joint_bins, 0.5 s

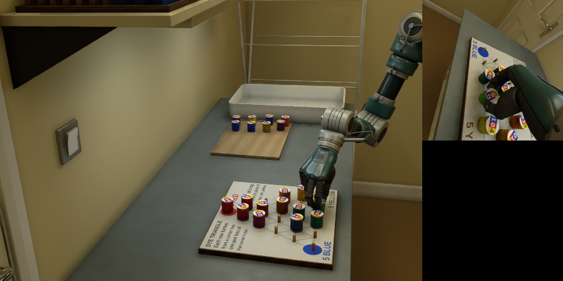R joints 16 14 -10 102 14 -75 6, 577 -154 58, 5 0 -100, 99 13 5, 25, tips 15 27 124, 23 67 125, 6 67 125, -10 42 56, -22 42 51. Torso joints 791. Base. Camera 1589 512 708, -64 -68 -37, -72 69 -4

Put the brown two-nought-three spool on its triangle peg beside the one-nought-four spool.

127 128 128 126 128 131 128 26 128 128 128 128 128 128 128 128 128 128 128 128 128 128 128 128 128 128 128
